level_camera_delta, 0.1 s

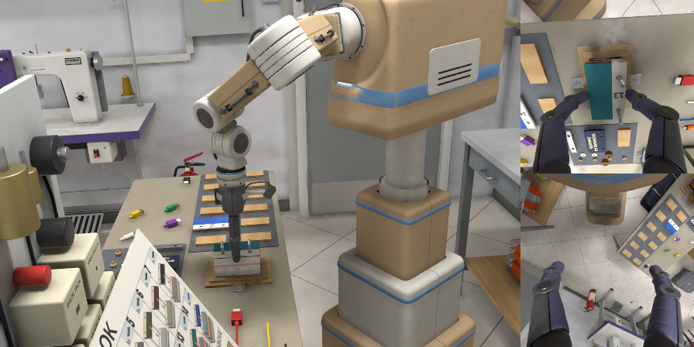R 154 96 1488, 0 100 0, -79 0 -61, 126, tips 0 -74 146, 0 74 147. L -81 558 970, -1 100 -1, 3 -1 -100, 53, tips 0 35 146, 0 -35 147. Base. Camera 623, -2 38 93, 100 6 0

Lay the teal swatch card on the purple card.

R500500500 L500499500500500500507t500504500i500497500 B500500500
